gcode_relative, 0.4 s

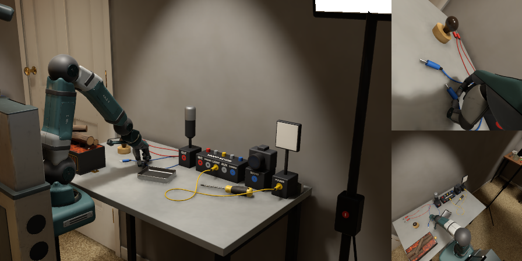R 484 50 -3, 10 -21 -97, 92 40 0, 3, tips 18 33 106, 18 59 107, 7 43 66. Camera -636 -1294 669, 70 66 -28, 69 -73 1

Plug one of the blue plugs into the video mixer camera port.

G91 G1 X-1.3 Y2.0 Z-0.7 A8.3 B3.5 C-11.9 S3.3
M100 (index) -1.1 0.3 0.6
